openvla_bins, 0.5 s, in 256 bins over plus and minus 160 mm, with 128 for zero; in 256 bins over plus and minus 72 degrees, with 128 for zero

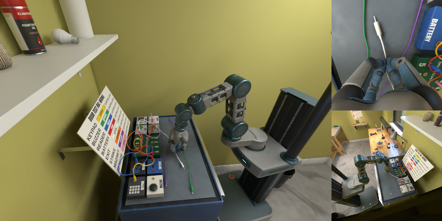R 56 226 867, -11 84 54, -81 -39 44, 0, tips 0 -8 159, 10 0 160, 0 10 160, -12 0 160. Base. Camera 1676, -1 -83 -55

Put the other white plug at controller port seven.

128 131 135 128 129 127 0 128 128 128 128 128 128 128 128 128 128 128 128 128 128 128
